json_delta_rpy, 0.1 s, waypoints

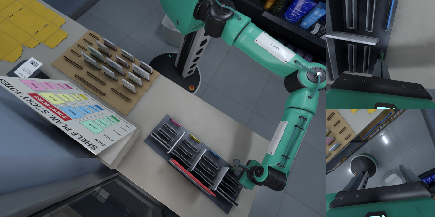R 377 -439 340, 0 0 -100, 0 -100 0, 110. L 265 852 41, 0 0 -100, -94 -33 0, 2. Base. Camera 592 595 795, -23 -24 -94, -86 51 8

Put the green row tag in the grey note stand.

{"right": {"position": {"x": -0.1, "y": -0.7, "z": -0.2}, "rotation": {"roll": -0.2, "pitch": 0.0, "yaw": -0.1}}, "left": {"position": {"x": 0.1, "y": -0.4, "z": -2.2}, "rotation": {"roll": 0.1, "pitch": 0.0, "yaw": 0.5}, "grip": 0.00}}
